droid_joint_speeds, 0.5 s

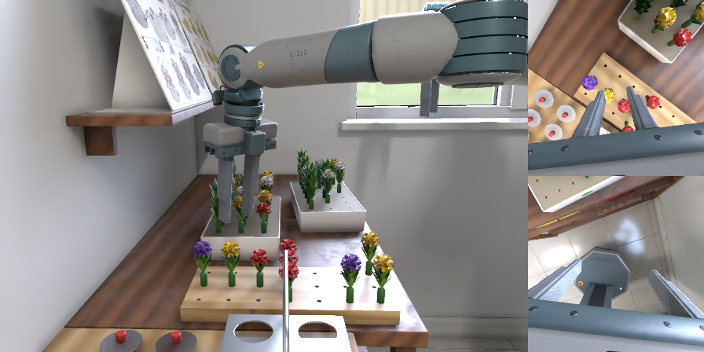R joints 107 28 -82 128 -69 93 -78, 412 -77 301, 0 0 -100, 0 -100 0, 128. L joints 102 70 -106 77 97 -78 -12, 620 620 161, 14 -5 -99, -30 -95 1, 41. Torso joints 658. Base. Camera 201 1231 401, 49 -84 -23, -86 -50 -1

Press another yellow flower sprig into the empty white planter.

[0.00, 0.00, 0.00, 0.00, 0.00, 0.00, 0.00, 0.00, -0.09, 0.01, 0.01, -0.06, 0.01, 0.07, -0.08, 0.68, 0.000, 0.000, 0.000, 0.000]
